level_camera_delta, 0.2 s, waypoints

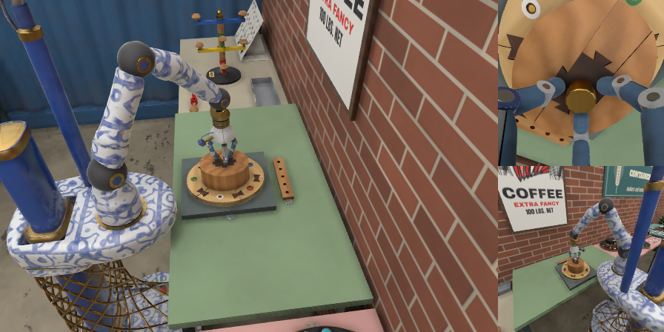R -108 918 1079, 0 100 0, -20 0 98, 38, tips 0 -27 146, 24 13 147, -23 14 146. Base. Camera 1068, -1 67 74, 100 2 0

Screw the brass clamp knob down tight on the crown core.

R500500500500444500501t500501500i500500500m500500500 B500500500
